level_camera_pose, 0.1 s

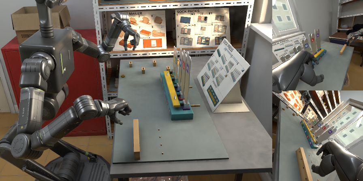R -75 655 953, 40 89 21, 56 -42 71, 22, tips 15 21 124, 15 73 126, 6 43 74, -10 40 66, -22 39 59. L -55 548 1496, -15 83 -53, -83 19 53, 24, tips 15 -20 124, 16 -74 126, 7 -43 74, -10 -40 66, -22 -39 60. Base. Camera 807, -2 48 87, 100 4 0
R481664488540589521556458571022t500500500i500500500m500500500r500500500l500500500 L486637624485583447417519553024t500500500i500500500m500500500r500500500l500500500 B500500500

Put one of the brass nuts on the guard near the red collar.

Rr500500499 L484643628491589455427525564034t500507500i500493500
